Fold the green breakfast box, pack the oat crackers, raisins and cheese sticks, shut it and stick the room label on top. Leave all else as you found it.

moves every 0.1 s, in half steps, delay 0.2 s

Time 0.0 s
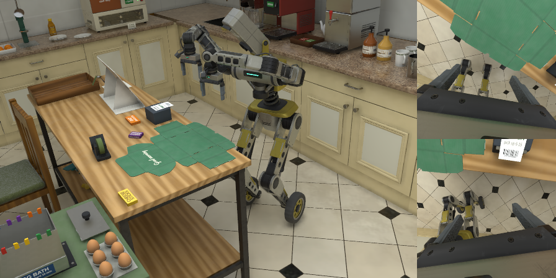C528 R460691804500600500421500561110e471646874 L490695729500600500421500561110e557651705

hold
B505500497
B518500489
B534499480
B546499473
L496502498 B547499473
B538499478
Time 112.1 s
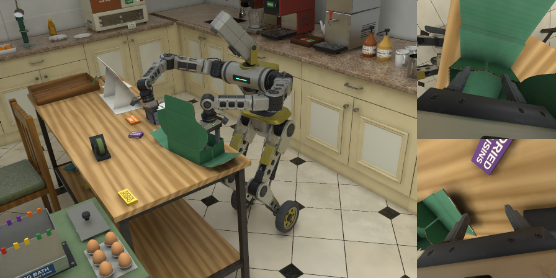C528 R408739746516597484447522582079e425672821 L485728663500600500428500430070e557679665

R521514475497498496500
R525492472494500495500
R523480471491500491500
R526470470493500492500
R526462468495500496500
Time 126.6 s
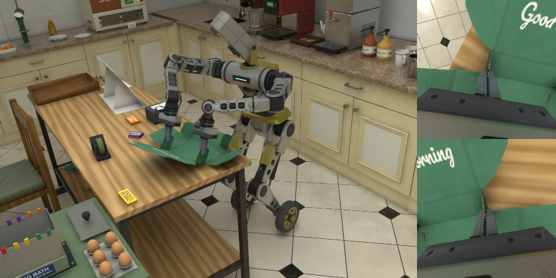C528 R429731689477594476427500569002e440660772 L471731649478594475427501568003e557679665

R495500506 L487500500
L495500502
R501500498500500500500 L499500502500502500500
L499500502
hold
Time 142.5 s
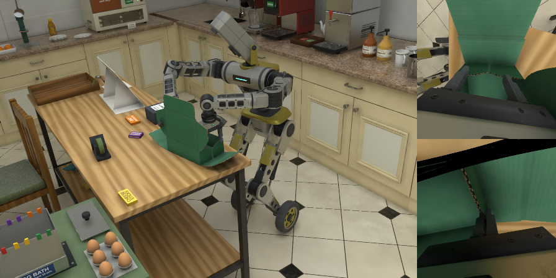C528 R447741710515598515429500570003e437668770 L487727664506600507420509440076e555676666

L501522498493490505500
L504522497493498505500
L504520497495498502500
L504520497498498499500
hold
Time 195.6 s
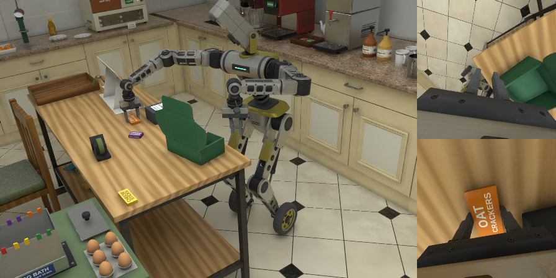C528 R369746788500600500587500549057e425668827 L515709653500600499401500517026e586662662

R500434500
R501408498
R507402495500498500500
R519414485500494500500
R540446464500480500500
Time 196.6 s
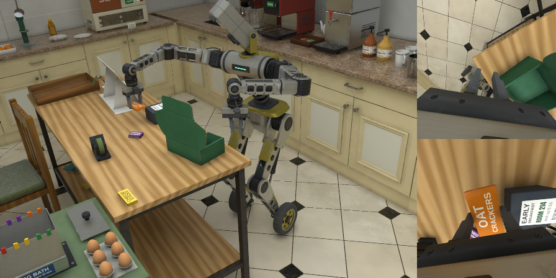C528 R385721773500600500569500573057e426660831 L515709653500600499401500517026e586662662

R579500423500460500500e495484464
R579498425500458500500
R580496426501458498500
R580498426499460497500
R579498425498460499500
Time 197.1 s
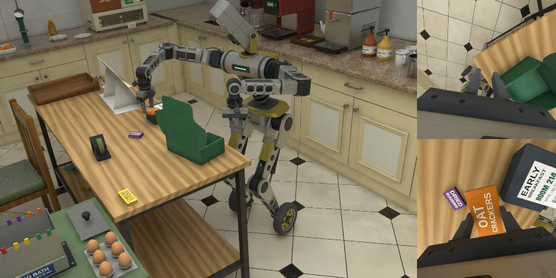C528 R403720754500600500540500592057e425656821 L515709653500600499401500517026e586662662

R579498425500458500500
R580498426500458500500e504484431
R580498426498460499500e509484427
R579498425498460499500
R575498423500458500500
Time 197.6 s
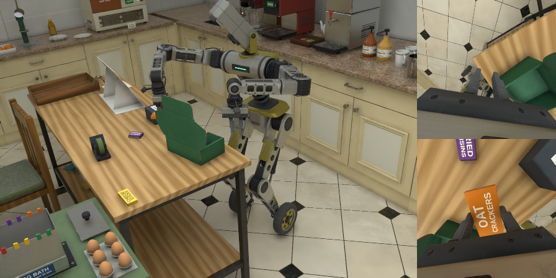C528 R424720734500600500503500600057e425653803 L515709653500600499401500517026e586662662

R570498419500458500500
R568500415500460500500
R567500412498460499500
R564502413498460499500e543506412
R564500413497460501500e551504413
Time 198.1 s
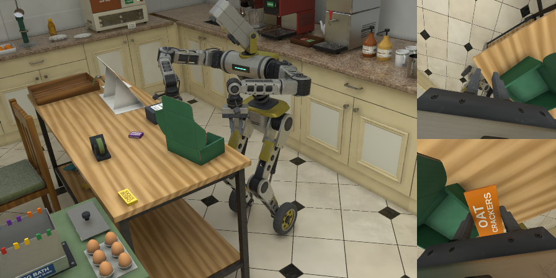C528 R443720712500600501466500594057e432654780 L515709653500600499401500517026e586662662

R562500412499460502500
R561500414500462500500
R557500423498464499500
R537500451497476501500
R515500478
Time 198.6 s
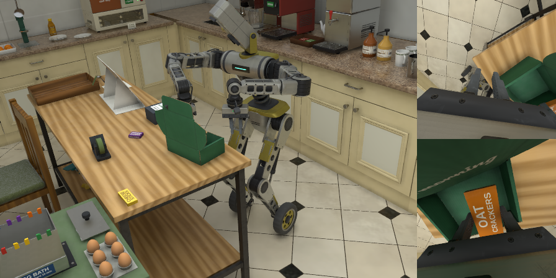C528 R460720689501600501434500575057e447658757 L515709653500600499401500517026e586662662

R503500495500498500500
hold
R500500500500500500500
hold
R497506501
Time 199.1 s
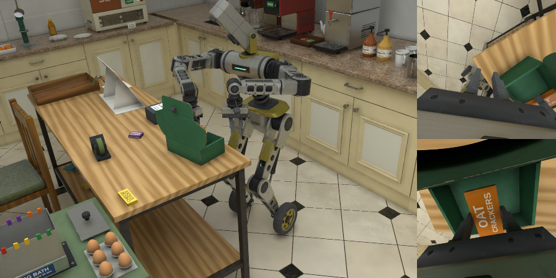C528 R463720684500600500428500570057e450658755 L515709653500600499402500517026e586662662

R500544500
R500586500
R500604500500502500500
R499594502
R499566502
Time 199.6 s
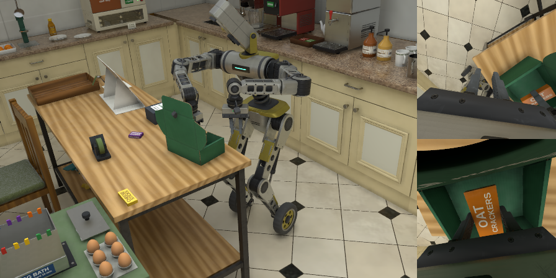C528 R463735684500600500429500570057e450666754 L515709653500600499401500517026e586662662

R500540500
hold
R500504500
hold
hold
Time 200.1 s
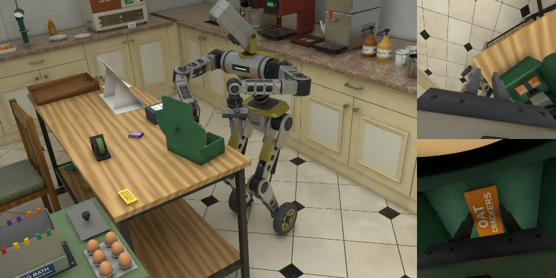C528 R463745684500600500429500571057e450672753 L515709653500600499401500517026e586662662

R500500500500500500510
hold
hold
hold
R500496500
R500476500
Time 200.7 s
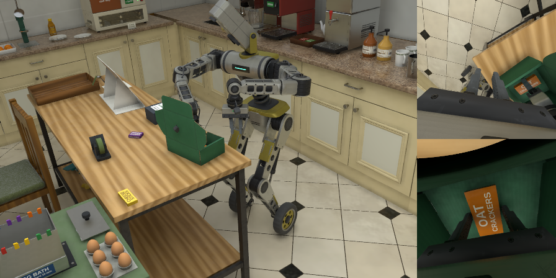C528 R463745685500600500429500571067e450672753 L515709653500600499401500517026e586662662

R500450500
R500424500
R500410500
R499412502e499450506
R497426507500502500500e497452510
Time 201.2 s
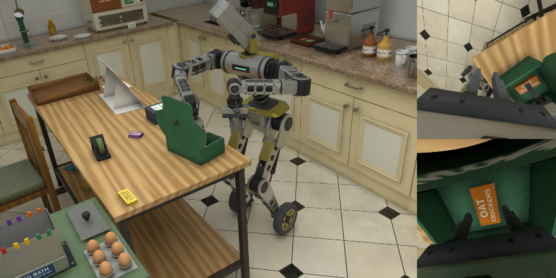C528 R463728684500600499429501571067e449664754 L515709653500600499401500517026e586662662

R471456537500514500500
R444484571500528500500
R428498590501536498500
R429500592501538498500
R430502590503536499500
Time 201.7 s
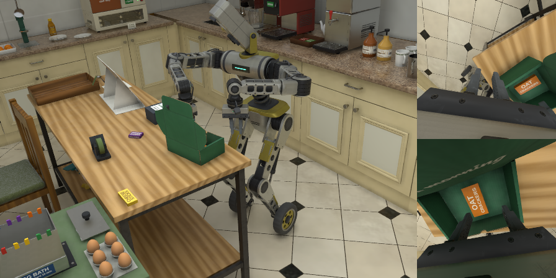C528 R454719697500600499442501582067e439655767 L514709653500600499402500517026e586662662

R427502591502536501500
R427502591500536500500
R430500590500536500500e469492596
R430500590503536499500
R429500588503536499500
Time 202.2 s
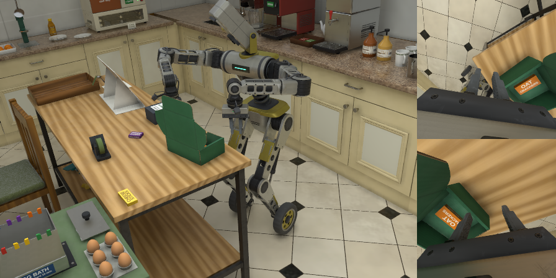C528 R433720724500600499476501597067e427654793 L515709653500600499402500517026e586662662

R422502578500536500500
R416504559500534500500
R405510532502530501500
R393516506502526501500
R387518494502526501500
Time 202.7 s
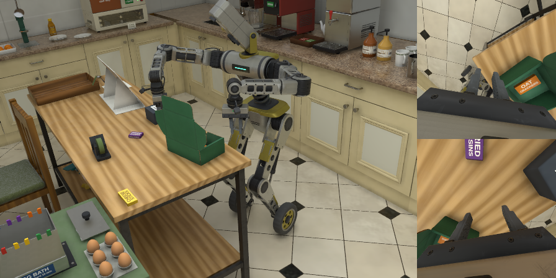C528 R414721739500600499504501600067e424656810 L515709653500600499401500517026e586662662

R388518493500526500500e501510452
R395520492500524500500e505514444
R407524491499522502500
R441534494499514502500
R473538496
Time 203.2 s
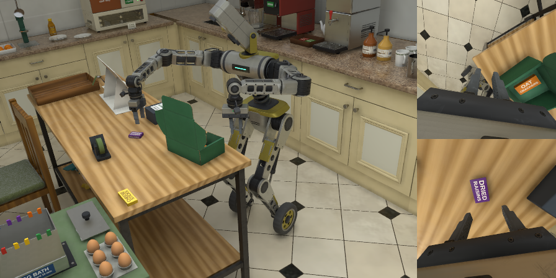C528 R384727738501600500528500596067e425661798 L515709653500600499401500517026e586662662

R491530496
R497516496
hold
R500502500
hold
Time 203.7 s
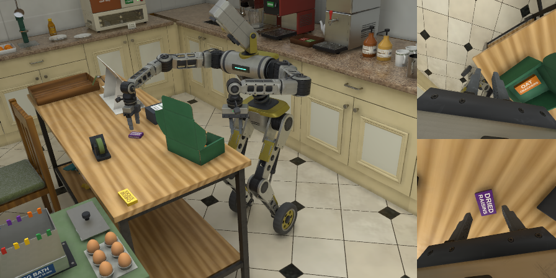C528 R382732738500600500529500596067e425665795 L515709653500600499401500517026e586662662

hold
R501524498500500500512
R503546499
R501556498
R500548500
R500538500
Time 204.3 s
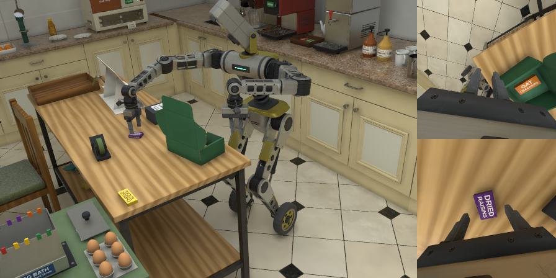C528 R382740738500600500529500596079e425669794 L515709653500600499401500517026e586662662

R500526500
R500514500
hold
hold
R500500500500500500463
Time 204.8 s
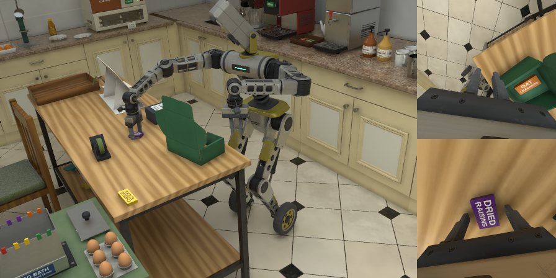C528 R382746738500600500528500596079e425672793 L515709653500600499401500517026e586662662

hold
hold
hold
R500498500500500500494
R500486500
R502468501
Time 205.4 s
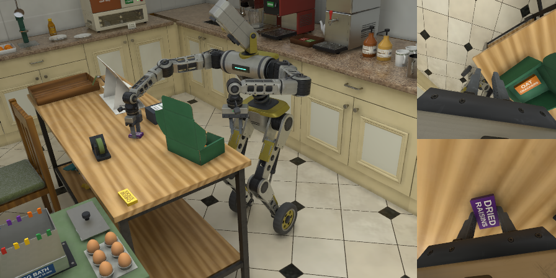C528 R382746738500600500528500596045e425672793 L515709653500600499401500517026e586662662

R511442501500496500500
R526426501500492500500
R556432503500484500500
R584450505501476498500
R599462506501472498500
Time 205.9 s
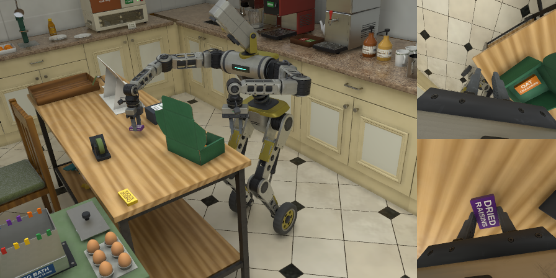C528 R391731738500600499520501598045e424664800 L515709653500600499401500517026e586662662

R601464507501472498500e501466538
R601464507500472500500e502472532
R599466501501472498500e504476520
R591474482501470498500
R583482458501466498500
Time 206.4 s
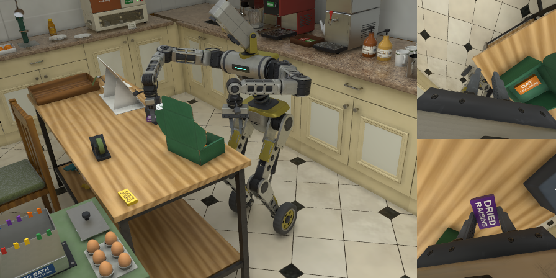C528 R417721739500600499494501600045e424656810 L515709653500600499401500517026e586662662

R574492434500462500500
R568498419500460500500
R564502413500460500500
R564502413500460500500
R564500413500460500500e534500407
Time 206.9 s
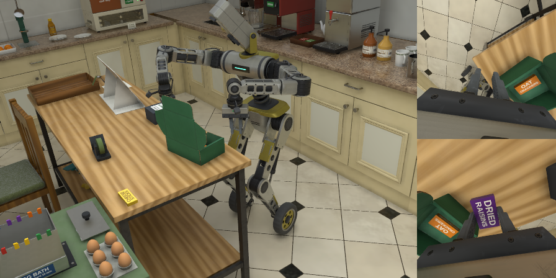C528 R434720722500600500463500593045e427654792 L515709653500600499401500517026e586662662

R564500413498460499500e539498415
R561500416498460499500
R554500424498464499500
R537500451499478502500
R515500478499490502500
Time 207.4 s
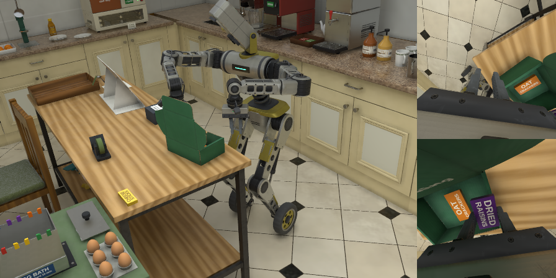C528 R449720699501600500433500574045e437655769 L515709653500600499401500517026e586662662

R503500495
hold
hold
hold
R500544500
R500590500
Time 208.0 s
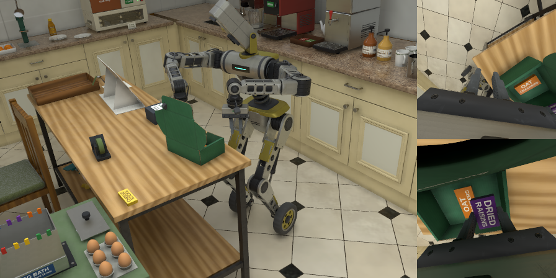C528 R452720696500600500429500571045e439656767 L515709653500600499402500517026e586662662

R500608500
R498594499
R500566500
R502540501
R500516500
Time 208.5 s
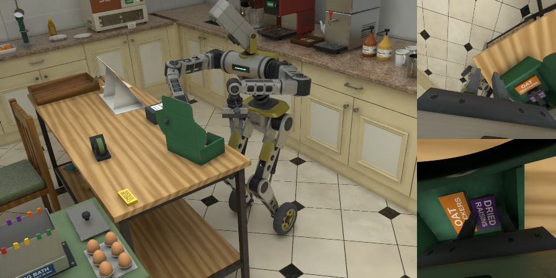C528 R451743696500600500429500571045e439668764 L515709653500600499401500517026e586662662

hold
hold
hold
R500500500500500500510 L501478530500510500500
R500496500500500500509 L505456558500522500500
R500476500 L507444572500526500500
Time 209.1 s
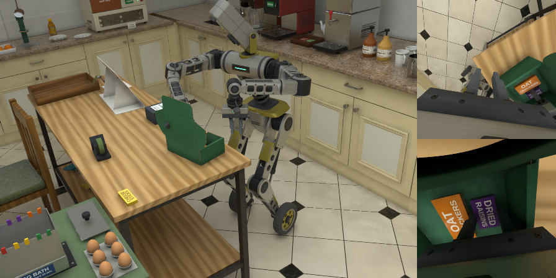C528 R451745696500600500429500571045e439669764 L515708655500600500402500520026e586662662

R500450500 L507448572500528500500
R500424500 L505448571500528500500
R500410500 L505448571501528498500e491470505
R500410500 L507448572503526499500e493468505
R498420508 L506452565503524499500
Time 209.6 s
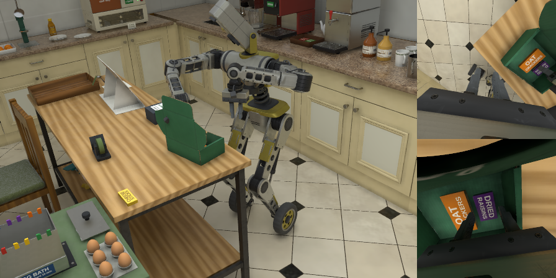C528 R451733696500600500429500571054e439662766 L516695672499600499409500541026e586655663

R499430539500502500500e483454540 L504470542500516500500
R496436573500506500500e467452568
R494440590500508500500e464456585
R495440593501508498500
R494440595503508499500
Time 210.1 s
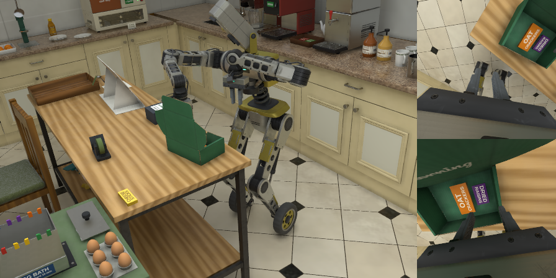C528 R451711709500600499432501573054e433650779 L518686683499600499416500554026e585651664

R494438595503508499500
R495438593501506498500
R495438593500506500500
R494440590502508501500
R496446582503508499500
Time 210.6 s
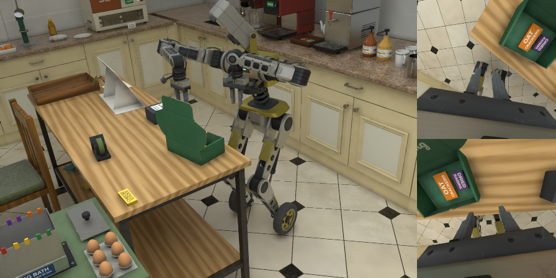C528 R450694734500600499436501577054e429643803 L518687683499600499416500554026e585652664

R496466554
R498484523e503492521
R499496506
hold
hold
